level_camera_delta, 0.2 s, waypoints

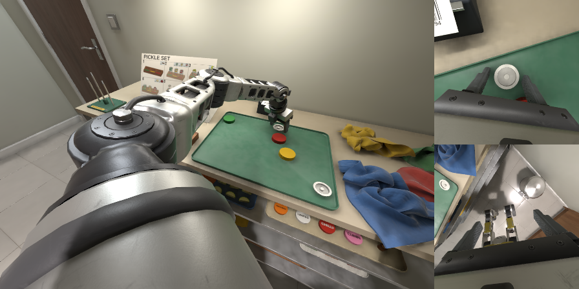R 367 123 -69, 0 100 0, 46 0 -89, 110. L 295 417 601, 35 91 24, 58 0 -82, 69. Base. Head 63 42. Camera 439, 0 67 75, 100 0 0

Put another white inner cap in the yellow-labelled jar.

R500500500 B500500500 E499500
